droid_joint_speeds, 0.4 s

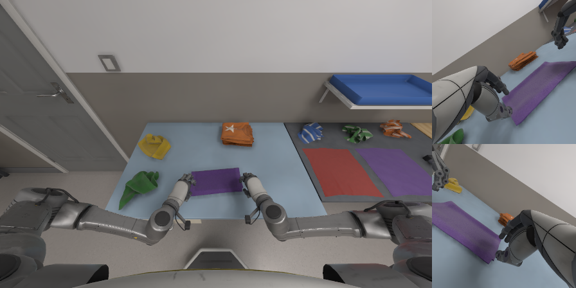R joints 27 53 -92 119 -46 -66 110, 453 -136 835, 45 15 -88, 86 19 47, 28, tips 15 29 134, 25 72 136, 6 73 135, -11 73 131. L joints 34 51 -103 119 -47 -73 115, 438 119 833, 46 -16 -87, -85 21 -48, 38, tips 15 -29 134, 25 -73 136, 6 -92 136, -11 -93 131. Torso joints 801. Base. Head 0 48. Camera 133 0 1498, 67 0 -74, 0 -100 0

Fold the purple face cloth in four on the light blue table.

[0.48, 0.15, -0.13, 0.16, 0.70, 0.45, -0.30, 0.73, 0.000, 0.000, 0.000, 0.000, 0.000, 0.000, 0.000, 0.000, 0.000, 0.000, 0.000, 0.000, 0.35, 0.29, -0.10, 0.20, 0.37, 0.62, -0.18, 0.72, 0.000, 0.000, 0.000, 0.000, 0.000, 0.000, 0.000, 0.034, -0.001, 0.000, 0.035, 0.000, -0.002, 0.000, 0.000, 0.000, 0.00, 0.00]
